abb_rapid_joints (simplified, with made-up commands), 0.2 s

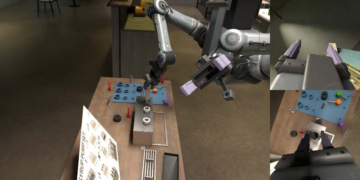R joints 119 0 -130 119 -73 11 89, 383 -154 1022, 14 -48 -86, -95 -31 2, 40. L joints 20 130 -5 130 -65 -63 116, 434 585 1490, 64 74 22, 55 -25 -80, 94. Torso joints 478. Base. Camera 671 1030 1748, -14 -84 -53, -99 15 3
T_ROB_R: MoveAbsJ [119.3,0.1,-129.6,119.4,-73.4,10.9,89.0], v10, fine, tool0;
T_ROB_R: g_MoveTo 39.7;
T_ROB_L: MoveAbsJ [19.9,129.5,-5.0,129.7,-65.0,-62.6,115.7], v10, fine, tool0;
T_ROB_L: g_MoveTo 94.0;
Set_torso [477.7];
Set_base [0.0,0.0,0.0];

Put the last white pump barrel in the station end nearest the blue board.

T_ROB_R: MoveAbsJ [118.3,-0.3,-130.2,118.9,-73.1,10.0,89.2], v50, fine, tool0;
T_ROB_R: g_MoveTo 33.3;
